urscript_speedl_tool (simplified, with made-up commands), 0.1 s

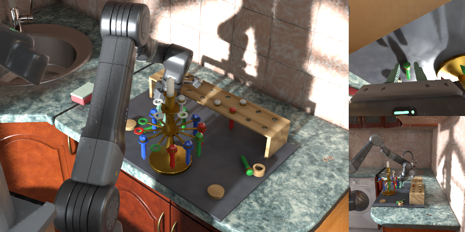R -42 960 1255, -26 96 -14, 48 0 -88, 38. Base. Camera 996, 0 60 80, 100 0 0

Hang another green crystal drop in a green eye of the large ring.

speedl(in_tool([0.003, 0.002, 0.016, 0.00, 0.00, 0.00]), a=5)
rq_move(167)
set_base([0.000, 0.000, 0.00])
